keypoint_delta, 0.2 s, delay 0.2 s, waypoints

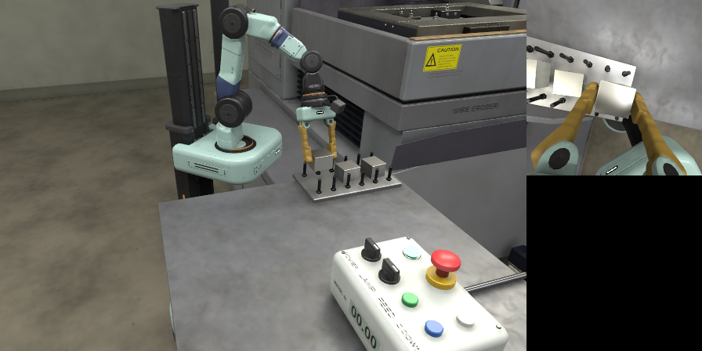R 138 429 876, 11 93 -34, -95 0 -31, 49. Camera 520, 0 49 87, 100 1 0

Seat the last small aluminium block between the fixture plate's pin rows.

R501535501491501497509501503
